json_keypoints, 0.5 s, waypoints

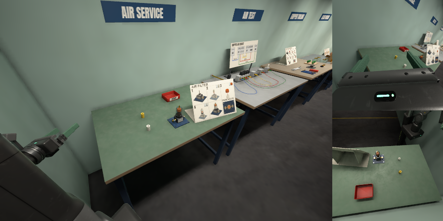R 474 -101 295, 52 -85 -7, -79 -51 34, 110. Base. Camera -114 -68 677, 51 -63 -58, -77 -63 0
{"arm": {"points": [411.5, 1.3, 303.0, 525.4, -67.4, 272.2, 423.1, -134.0, 316.9]}, "base": [0.0, 0.0, 0.000]}

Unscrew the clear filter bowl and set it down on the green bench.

{"arm": {"points": [411.8, 2.9, 303.0, 525.7, -65.8, 272.3, 423.4, -132.4, 316.9]}, "base": [1.0, -16.4, -0.021]}
